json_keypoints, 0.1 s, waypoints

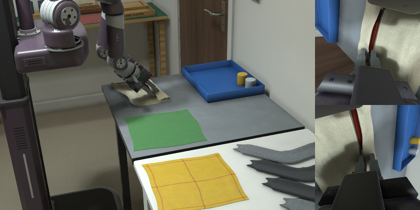R 394 -53 31, 65 17 -74, 73 11 67, 14. L 373 69 32, 68 2 -74, -73 -12 -67, 14. Base. Camera 21 -1671 766, 21 88 -43, 97 -25 -5
{"right": {"points": [316.2, -74.1, 119.7, 381.9, -55.3, 19.7, 406.8, -51.6, 42.5]}, "left": {"points": [292.2, 66.0, 120.7, 361.0, 66.9, 20.9, 385.8, 71.0, 43.9]}, "base": [0.0, 0.0, 0.000]}

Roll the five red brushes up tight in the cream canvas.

{"right": {"points": [306.9, -76.1, 123.7, 371.5, -57.4, 22.9, 396.7, -53.7, 45.4]}, "left": {"points": [283.2, 64.8, 124.8, 350.8, 65.9, 24.2, 375.9, 70.0, 46.8]}, "base": [-0.6, 0.0, 0.000]}
